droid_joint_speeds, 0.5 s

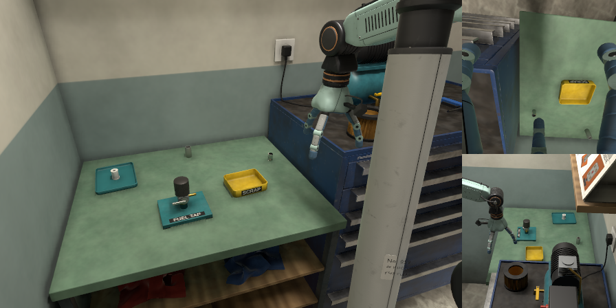R joints -30 2 100 -6 69 -58, 365 197 220, 0 0 -100, 0 100 0, 142, tips 0 -82 147, 71 41 147, -71 41 147. Torso joints 155. Base. Camera -342 351 557, 87 12 -48, 13 -99 -1

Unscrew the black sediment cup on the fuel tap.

[0.00, 0.00, 0.00, 0.00, 0.00, 0.00, 0.00, 0.000, 0.000, 0.000, 0.000, 0.000, 0.000, 0.000, 0.000, 0.000, 0.000, -0.025, 0.157, 0.008]
